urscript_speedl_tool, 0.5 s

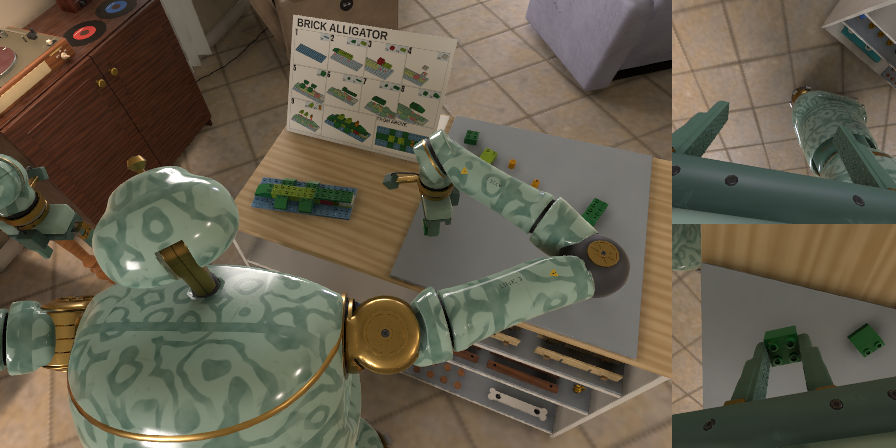R 122 777 521, 2 100 0, -3 0 100, 30. L -578 661 428, 0 100 0, 100 0 -5, 110. Base. Camera 857, -9 82 56, 99 11 0

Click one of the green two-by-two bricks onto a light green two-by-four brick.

speedl(in_tool([0.200, 0.128, -0.002, 0.01, -0.01, 0.19]), a=5) # right
rq_move(255) # right
speedl(in_tool([0.000, 0.000, 0.000, 0.00, 0.00, 0.00]), a=5) # left
rq_move(0) # left
set_base([0.000, 0.000, 0.000])
